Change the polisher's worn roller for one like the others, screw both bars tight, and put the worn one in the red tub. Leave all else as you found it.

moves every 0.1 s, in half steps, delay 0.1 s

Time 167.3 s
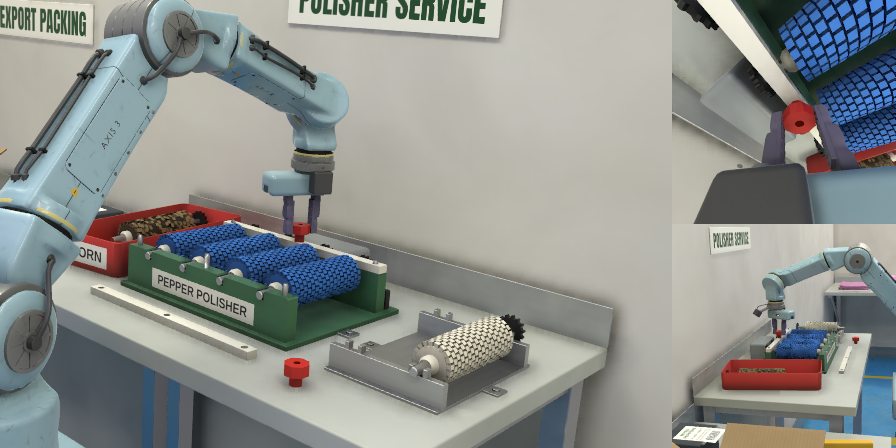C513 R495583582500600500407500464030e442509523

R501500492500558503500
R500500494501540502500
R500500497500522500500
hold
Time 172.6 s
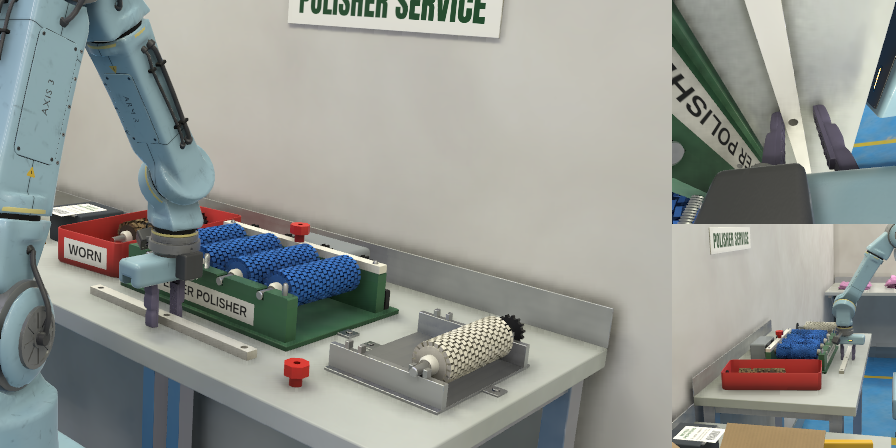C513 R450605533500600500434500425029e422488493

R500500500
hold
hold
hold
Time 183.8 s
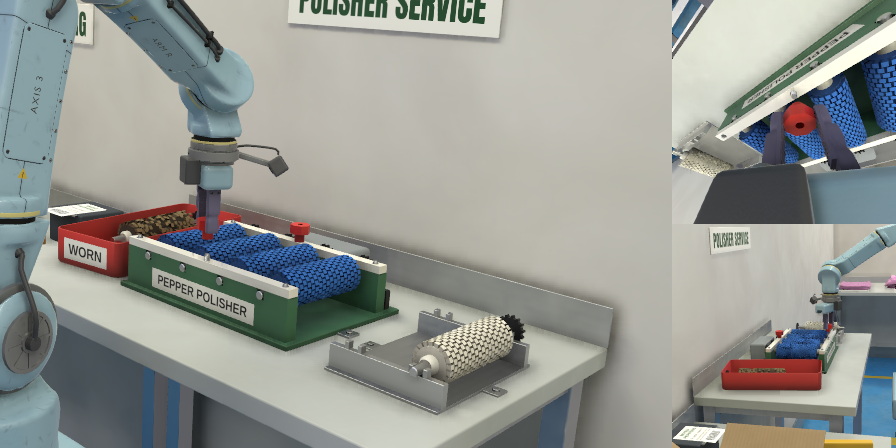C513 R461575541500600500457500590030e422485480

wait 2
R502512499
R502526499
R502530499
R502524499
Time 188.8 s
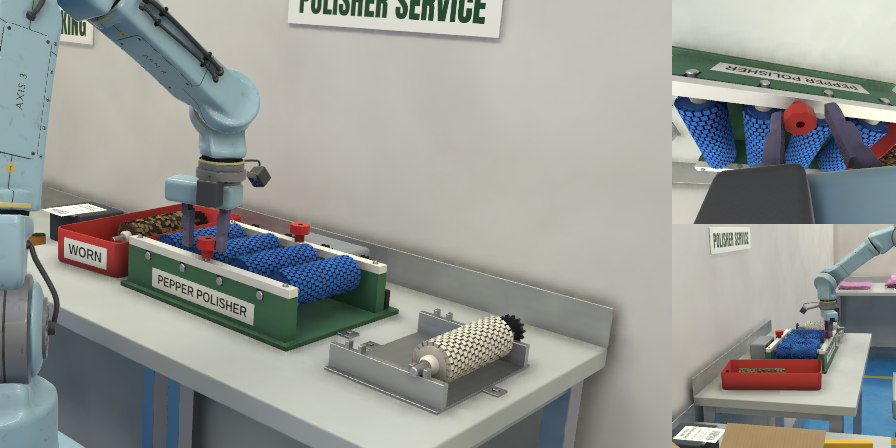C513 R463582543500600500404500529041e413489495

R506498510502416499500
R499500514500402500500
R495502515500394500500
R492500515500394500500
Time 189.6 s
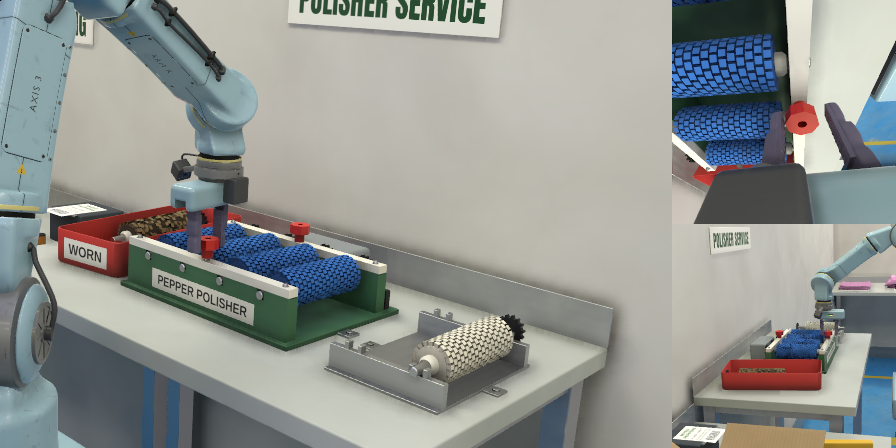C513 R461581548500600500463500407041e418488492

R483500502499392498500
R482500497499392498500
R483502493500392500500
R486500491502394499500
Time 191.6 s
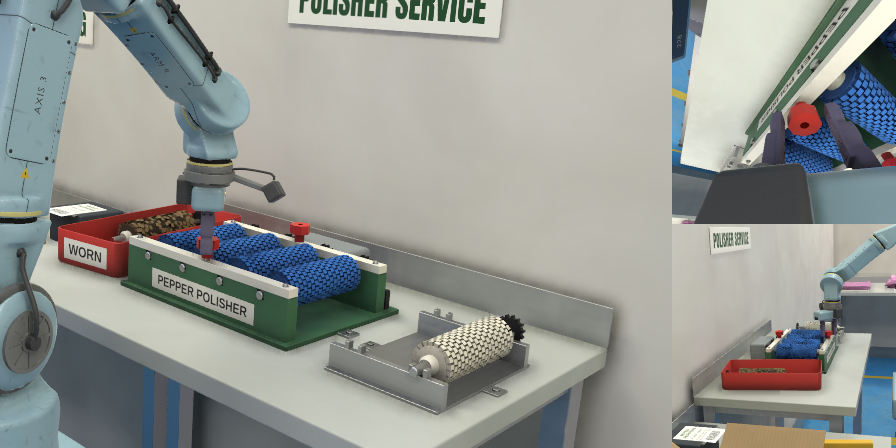C513 R460582540500600500477500597041e423486482

R503500503500478500500
R500500500500496500500
R500500500
R500500500500500500460
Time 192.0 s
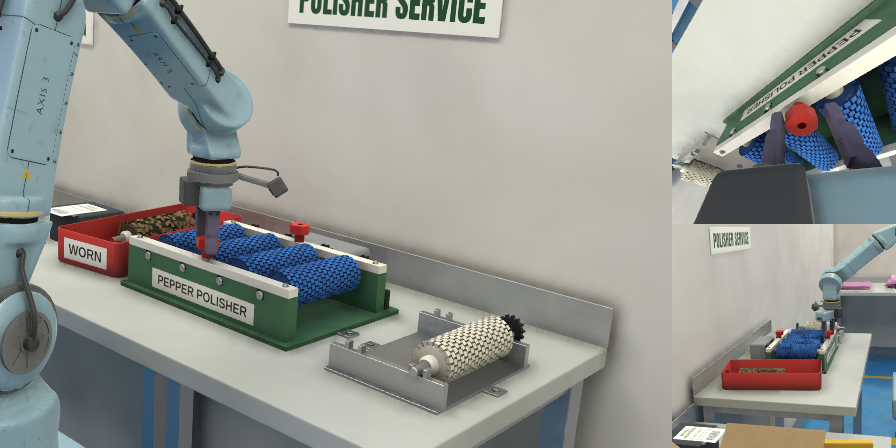C513 R461582540500600500461500592041e423486483

hold
hold
hold
hold
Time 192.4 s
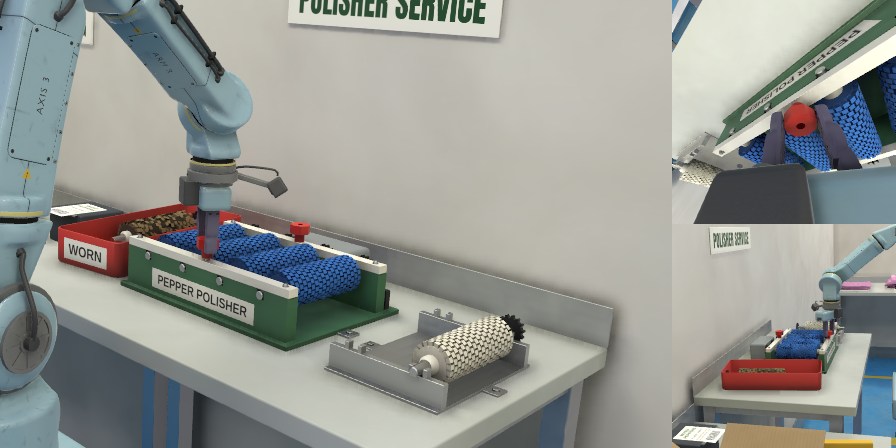C513 R461582541500600500461500592031e423486483

hold
hold
R500500497500520500500
R495500497498550501500
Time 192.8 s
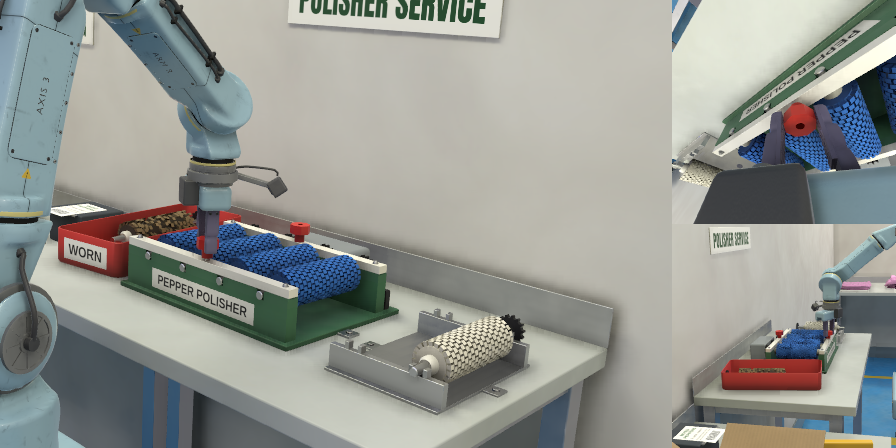C513 R460582541500600500463500593030e423486482

R492500497498576501500
R490500498500590500500
R489500499500594500500
R490500501500596503500
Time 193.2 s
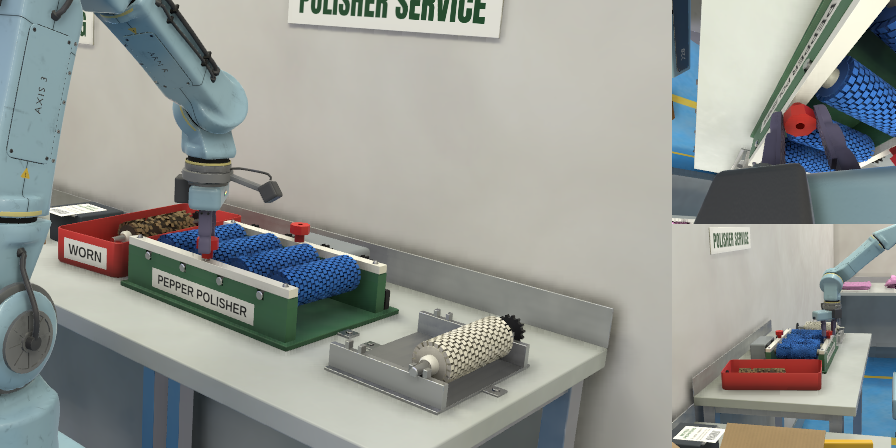C513 R458582541500600500519500598030e422486482

R490500504500594503500e488500505
R491500505500596500500
R491500505500596500500
R494500505500598500500
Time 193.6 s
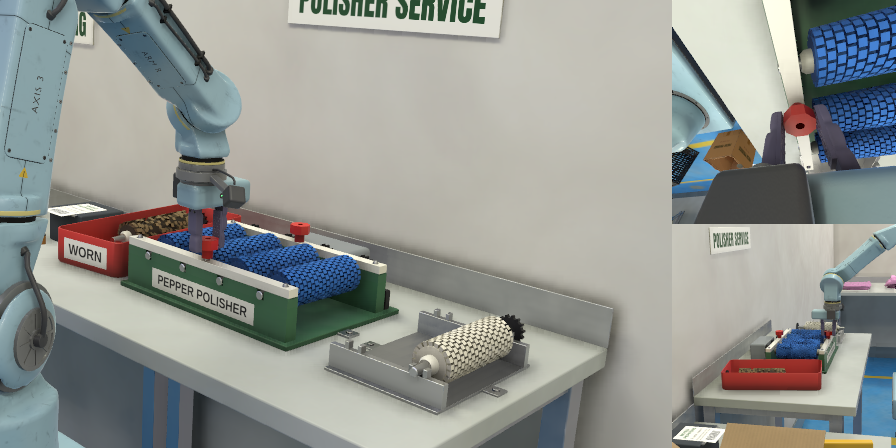C513 R456582542500600500578500562030e420486483

R495500507500600503500
R497498508500600503500
R499498508498600501500
R501498507498602501500
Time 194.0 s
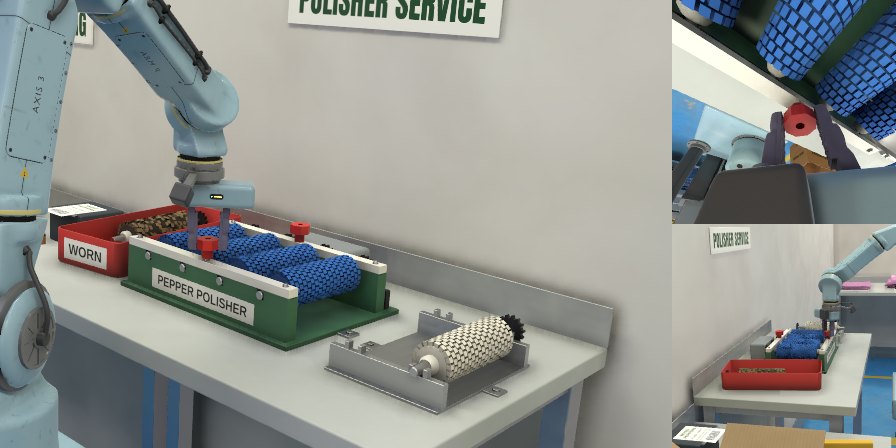C513 R456582545500600500600500492030e420486486

R504498507500602503500
R505498506500604503500
R507498505500606503500
R508498503500606503500
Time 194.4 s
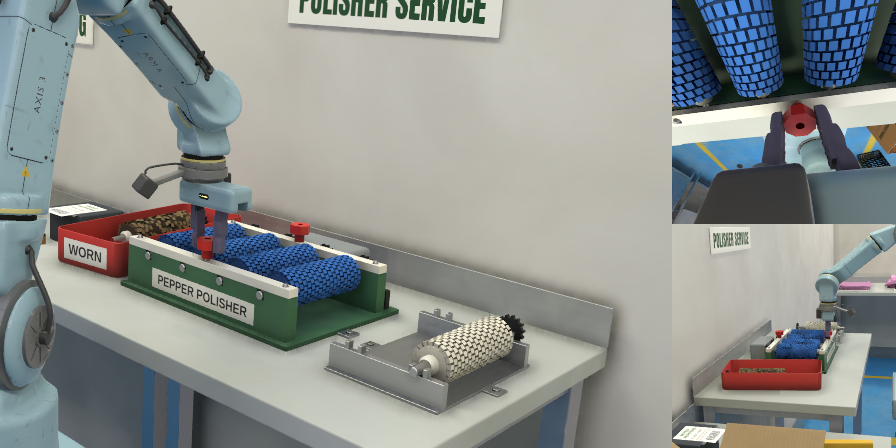C513 R457582547501600500566499425030e419487489

R508498501501608504500e492502515
R510498499501610504500
R510498496500608503500
R510498494501612502500
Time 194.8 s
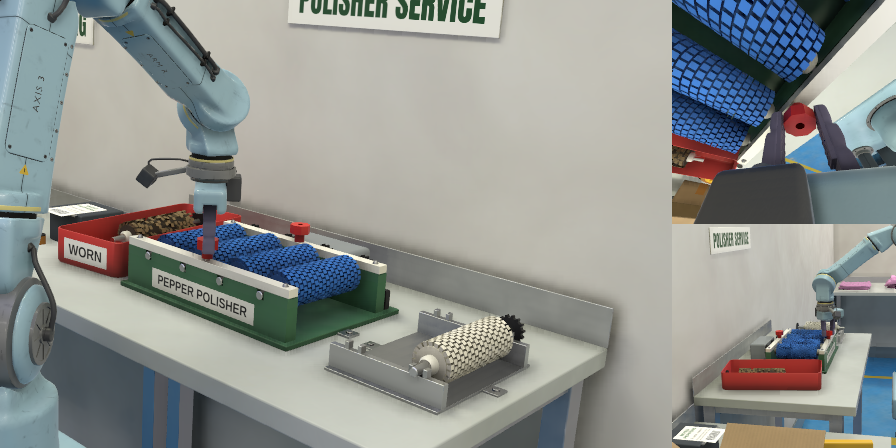C513 R460582548501600500491500400030e418488492

R508498491501610502500
R506498489503610503500
R505498488503610503500
R504498486501610502500
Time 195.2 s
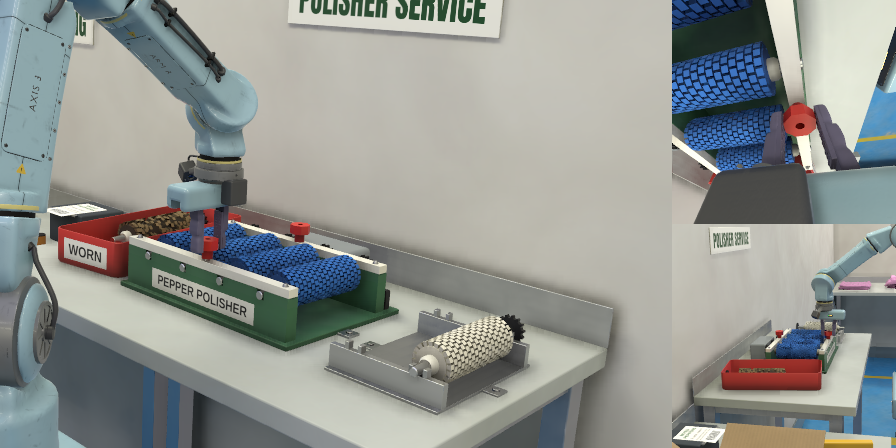C513 R463582546500600500421500438030e416488493

R501498486501610502500e481502503
R498498486500604503500
R495498488500590503500
R495498491501572502500
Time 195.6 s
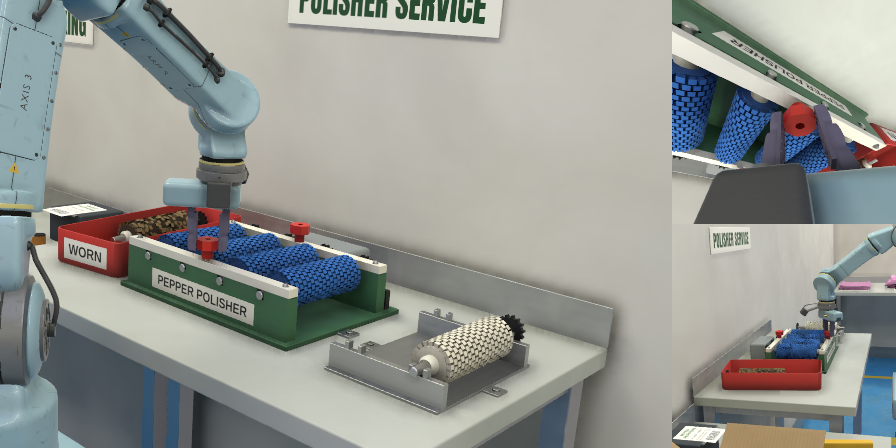C513 R463582544501600500401501514030e413488494

R496498495501540502500
hold
hold
R498498501501500502510
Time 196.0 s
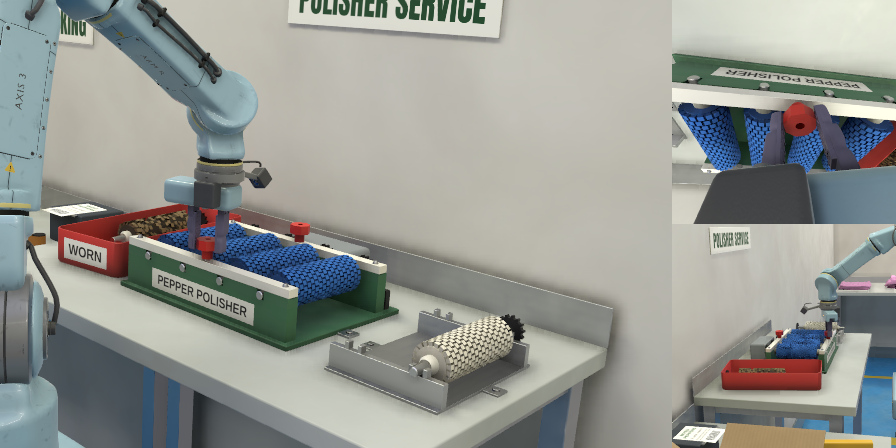C513 R463582543501600500407501538030e412488494

hold
hold
hold
R498498501498492501500
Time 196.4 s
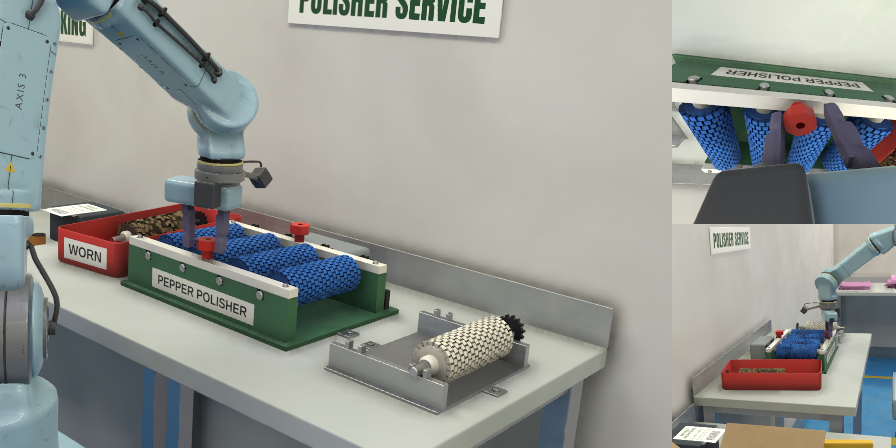C513 R463582543501600500407500538040e412488494

R503498503500466500500
R507500508500438500500
R506500513500414500500
R502500517500398500500
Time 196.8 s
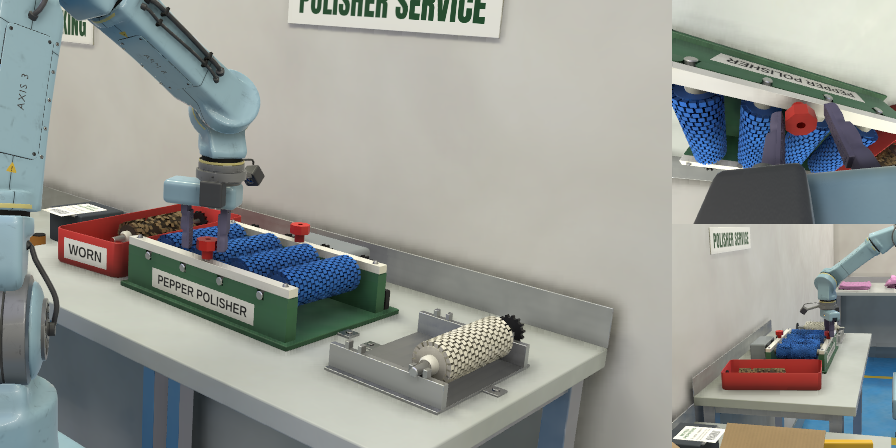C513 R464582544500600500400500506040e414489494

R495500515502392499500
R492500515502392499500
R491500514499392498500
R486500512499392498500
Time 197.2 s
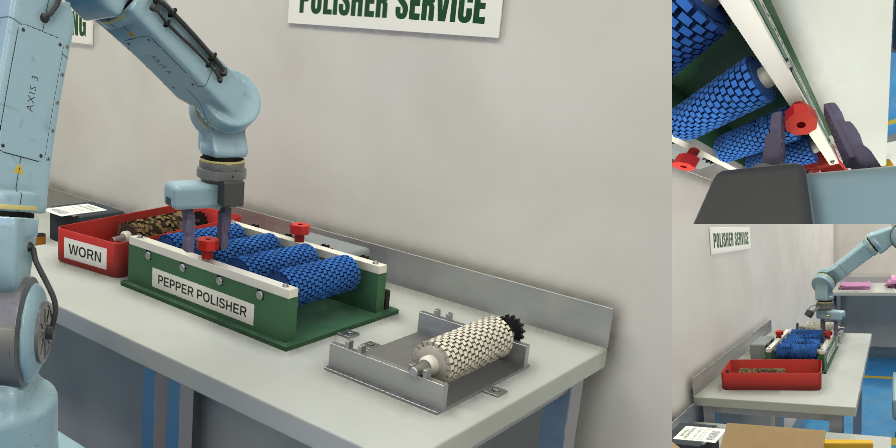C513 R463582547500600500428500430040e417488494

R484500509500394500500
R483500504500392500500
R484500500500392500500
R483500496502390499500
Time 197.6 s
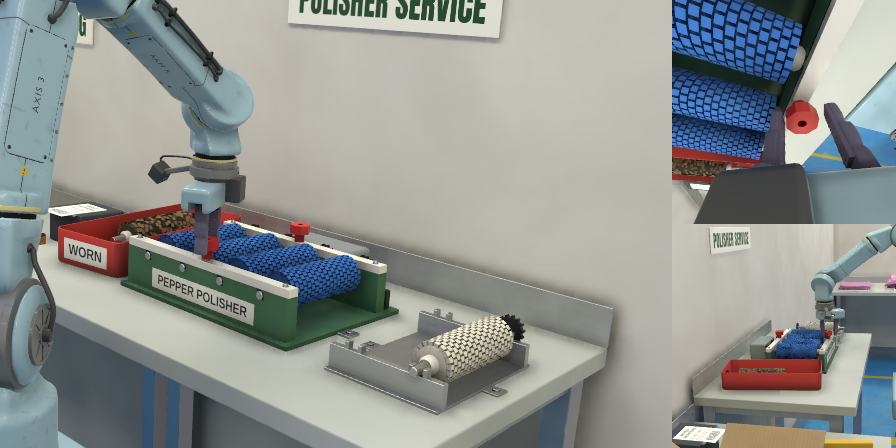C513 R459582549500600500502500400040e419488491

R483500493502390499500
R484500490500392497500
R488500489499396498500
R491500487499398498500
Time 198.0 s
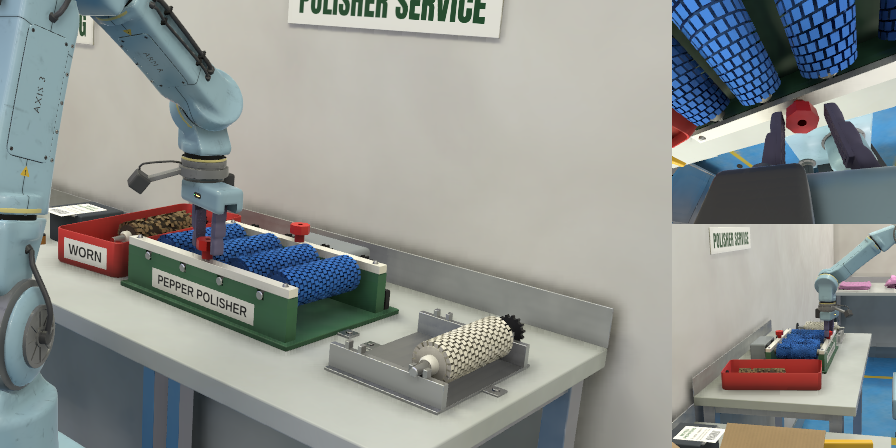C513 R456582547500600500575500434040e420487487

R494500484500398500500
R497500484500400500500
R501500486502402499500
R503500485502402499500
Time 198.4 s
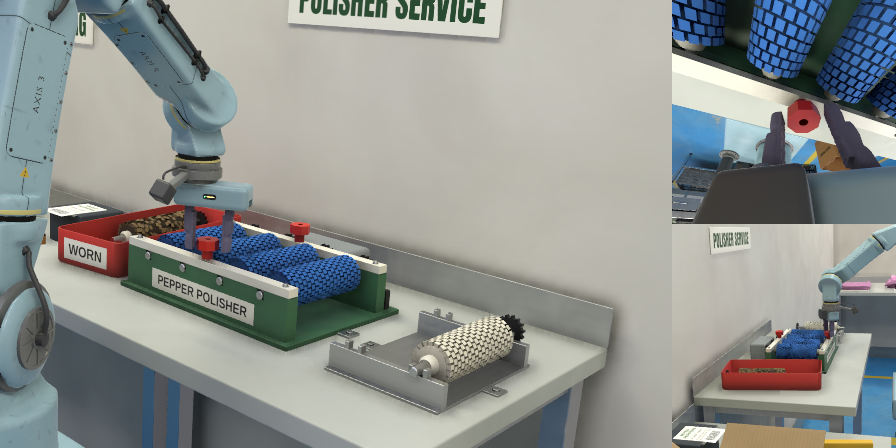C513 R455582544500600500600500505040e420486484

R504500483499404498500
R508500488499404498500
R509500489500404500500
R512500490502406499500
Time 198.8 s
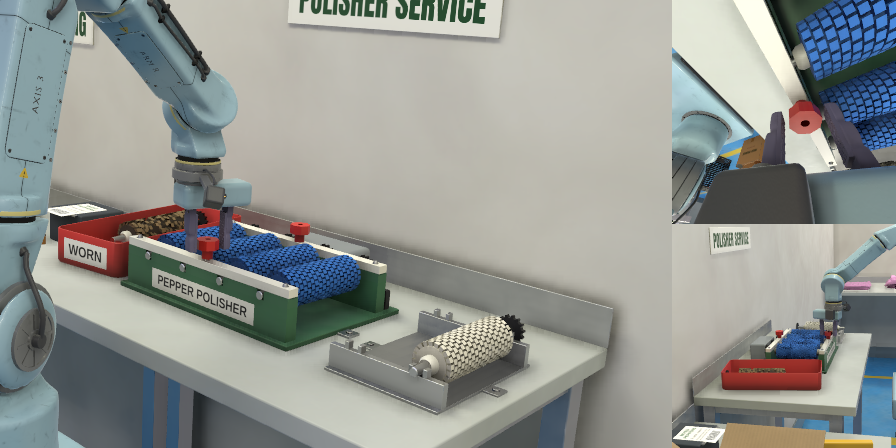C513 R456582541500600500571500571040e421486482

R513500494502408499500
R515500495500406500500
R516502497500406500500
R514500501500416500500
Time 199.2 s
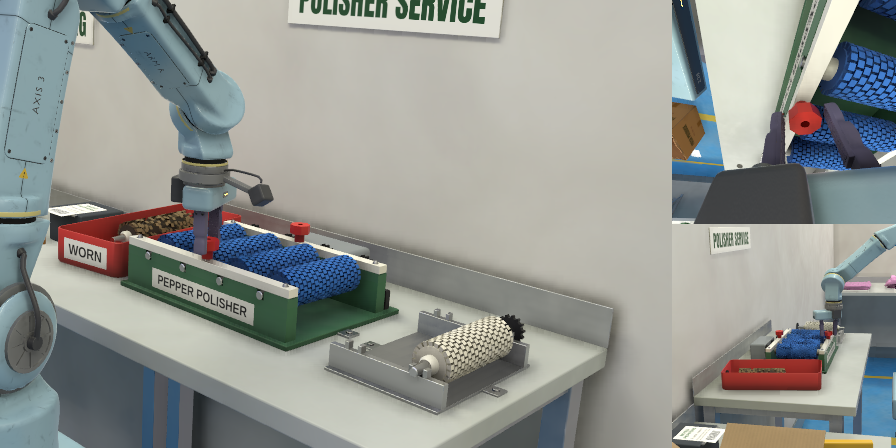C513 R459582539500600500506500600040e422486482

R509500508499426498500
R507500508500450500500
R503500503500480500500
hold
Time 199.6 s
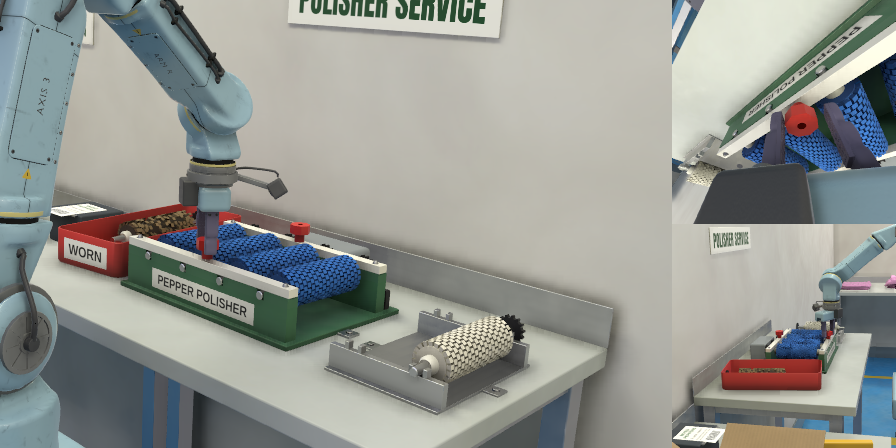C513 R461582540500600500461500592040e424486483

hold
R500500500500502500460
hold
hold
